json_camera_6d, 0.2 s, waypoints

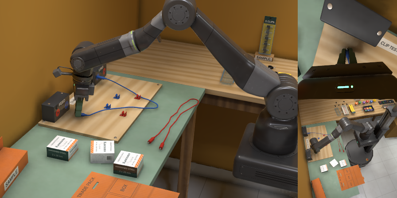R -252 47 1733, -17 89 42, -19 -45 87, 11. Base. Camera 1662, 5 -89 -45
{"arm": {"position": [-0.252, 0.047, 1.733], "rotation": [-0.967, -0.067, -0.246, -0.190, -0.451, 0.872], "gripper": 0.011}, "base": [0.000, 0.000, 0.000]}

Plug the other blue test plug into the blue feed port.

{"arm": {"position": [-0.252, 0.048, 1.733], "rotation": [-0.967, -0.067, -0.246, -0.190, -0.451, 0.872], "gripper": 0.024}, "base": [0.000, 0.000, 0.000]}
